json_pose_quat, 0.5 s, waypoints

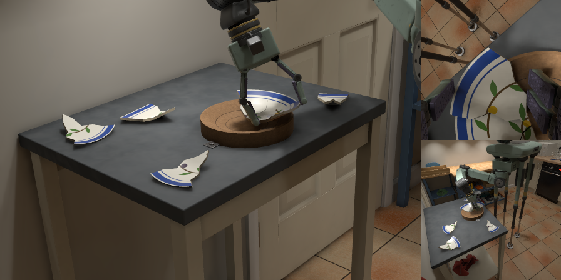R 531 -6 56, -44 13 -89, 81 49 -33, 86. Base. Camera 190 1085 496, 37 -84 -40, -92 -39 -5
{"arm": {"position": [0.531, -0.006, 0.056], "rotation": [0.229, -0.501, -0.833, 0.058], "gripper": 0.086}, "base": [0.000, 0.000, 0.000]}

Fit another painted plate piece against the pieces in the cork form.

{"arm": {"position": [0.532, -0.009, 0.047], "rotation": [0.230, -0.500, -0.833, 0.057], "gripper": 0.079}}
